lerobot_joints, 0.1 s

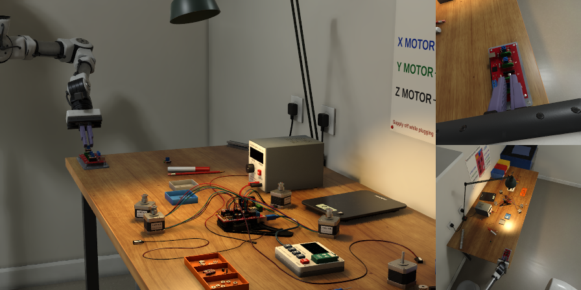R joints -48 86 113 133 -52 -33 152, 590 -255 59, 20 -68 -70, -96 -29 1, 8. Torso joints 621. Base. Camera 896 -2551 548, 5 98 -21, 100 -5 0
{"j1.pos": -47.7, "j2.pos": 86.3, "j3.pos": 113.2, "j4.pos": 133.3, "j5.pos": -51.6, "j6.pos": -33.4, "j7.pos": 152.3, "grip.pos": 7, "t1.pos": 621.2, "forward.pos": 0.0, "left.pos": 0.0, "turn_left.pos": 0.0}

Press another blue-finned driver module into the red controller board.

{"j1.pos": -47.1, "j2.pos": 86.8, "j3.pos": 114.4, "j4.pos": 132.9, "j5.pos": -50.0, "j6.pos": -32.2, "j7.pos": 150.8, "grip.pos": 0, "t1.pos": 622.6, "forward.pos": 0.0, "left.pos": -0.1, "turn_left.pos": 0.0}
